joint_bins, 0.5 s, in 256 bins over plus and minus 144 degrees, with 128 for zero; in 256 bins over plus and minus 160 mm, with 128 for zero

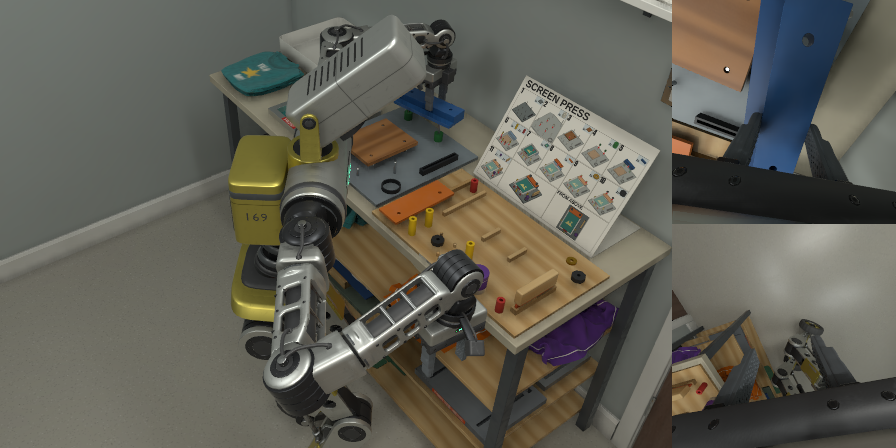R joints 98 90 -74 121 -77 111 90, 299 -389 1056, 0 0 -100, -83 -56 0, 60. L joints 65 94 -67 79 -87 88 -54, 324 614 944, 1 -1 -100, 63 78 0, 49. Torso joints 397. Base. Camera 176 -1167 2051, -6 75 -66, 100 7 -1

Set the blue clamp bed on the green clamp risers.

128 128 128 128 128 128 128 139 128 127 129 120 128 128 112 81 128 128 128 128
